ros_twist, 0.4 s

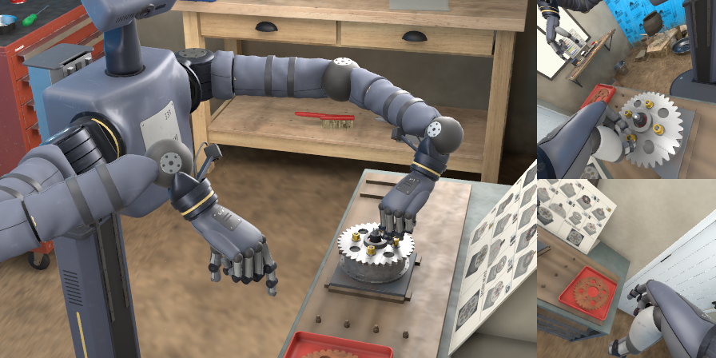R 460 -323 1102, 0 0 -100, 100 0 0, 56, tips 15 -1 125, 15 95 126, 6 44 74, -10 40 65, -22 39 59. L 588 83 970, 0 0 -100, 46 89 0, 1, tips 15 -35 124, 17 -58 125, 7 -44 69, -10 -40 61, -21 -40 55. Base. Camera 939 -1208 1826, -38 79 -48, 91 42 -4

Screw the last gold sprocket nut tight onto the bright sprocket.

right_twist: {linear: {x: 0.000, y: 0.000, z: 0.000}, angular: {x: 0.00, y: 0.00, z: 0.00}}
right_gripper: {position: 0.056}
right_thumb: {thumb_x: 0.000, thumb_y: 0.000, thumb_z: 0.000}
right_index: {index_x: 0.000, index_y: 0.000, index_z: 0.000}
right_middle: {middle_x: 0.000, middle_y: 0.000, middle_z: 0.000}
right_ring: {ring_x: 0.000, ring_y: 0.000, ring_z: 0.000}
right_little: {little_x: 0.000, little_y: 0.000, little_z: 0.000}
left_twist: {linear: {x: -0.001, y: 0.000, z: 0.000}, angular: {x: -0.02, y: 0.00, z: -1.66}}
left_gripper: {position: 0.000}
left_thumb: {thumb_x: -0.001, thumb_y: -0.002, thumb_z: -0.001}
left_index: {index_x: 0.000, index_y: 0.000, index_z: 0.000}
left_middle: {middle_x: 0.000, middle_y: 0.000, middle_z: -0.010}
left_ring: {ring_x: 0.000, ring_y: -0.001, ring_z: -0.007}
left_little: {little_x: -0.002, little_y: 0.000, little_z: -0.005}
cmd_vel: {linear: {x: 0.000, y: 0.000}, angular: {z: 0.000}}
